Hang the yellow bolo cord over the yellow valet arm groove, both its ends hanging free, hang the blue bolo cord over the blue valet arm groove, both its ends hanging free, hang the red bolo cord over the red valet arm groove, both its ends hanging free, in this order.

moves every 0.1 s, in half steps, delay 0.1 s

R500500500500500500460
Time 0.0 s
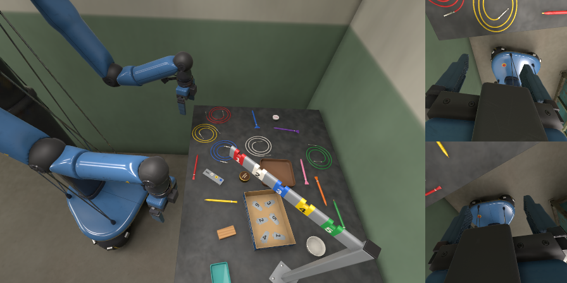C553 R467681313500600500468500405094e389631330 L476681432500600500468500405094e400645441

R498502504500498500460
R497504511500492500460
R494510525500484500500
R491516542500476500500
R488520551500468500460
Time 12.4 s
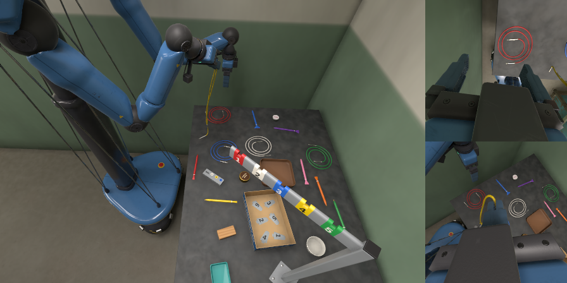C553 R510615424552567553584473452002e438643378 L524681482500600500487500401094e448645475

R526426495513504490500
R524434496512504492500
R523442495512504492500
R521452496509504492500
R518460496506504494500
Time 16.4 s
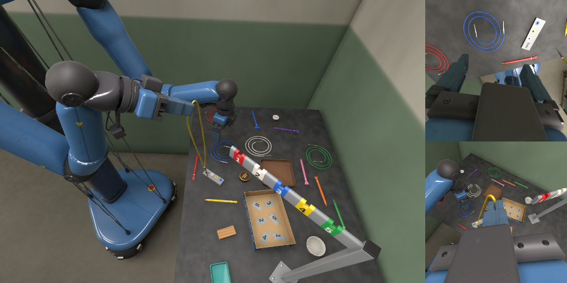C553 R490591338579553531551472419002e412633324 L516681393500600500451500413094e443645415

hold
hold
hold
hold
hold
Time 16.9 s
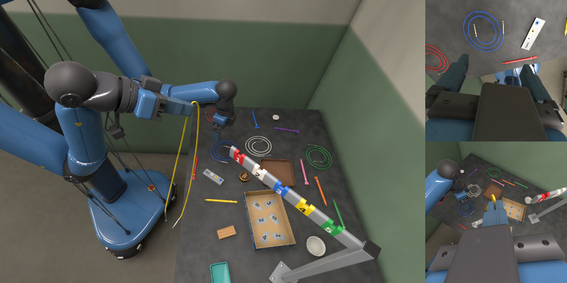C553 R490591338579553531551472419002e412633324 L516681393500600500451500413094e442645415

hold
hold
R503500497
R509500495500500503500
R514500492
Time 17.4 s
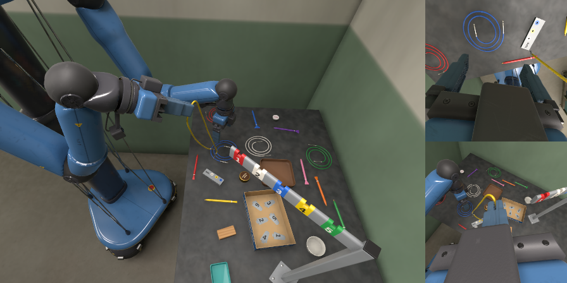C553 R491592337578554531551472419002e413633323 L516681393500600500451500413094e442645415

R517500489500502503500
R520500486500502503500
R520500486501502504500
R520500486501502504500
R520498486500502503500
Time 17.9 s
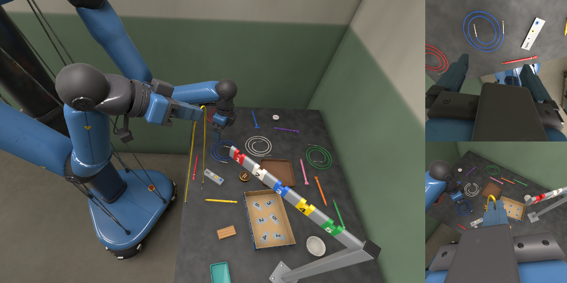C553 R496592333577557530551475418002e416630321 L516681393500600500451500413094e442645415

R522500488500502503500
R522502488500502503500
R522500488500502503500
R520500486501502504500
R520500486501502504500
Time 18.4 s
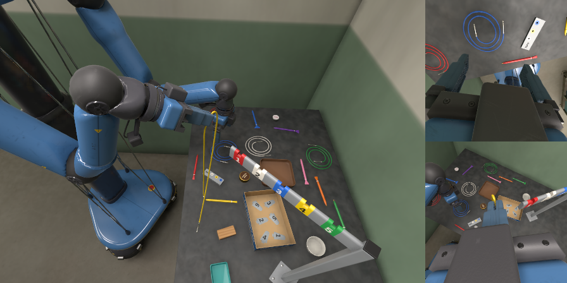C553 R503592330575559529551477417002e419627320 L516681393500600500451500413094e442645415

R519500488500502503500
R513500490
R510500493500502500500
hold
hold
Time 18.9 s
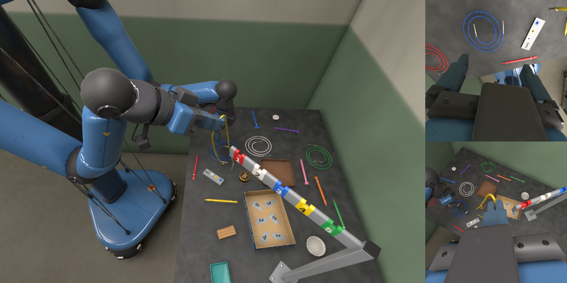C553 R506592327575560528550478416002e421625319 L516681393500600500451500413094e442645415

hold
hold
hold
R497498500
hold
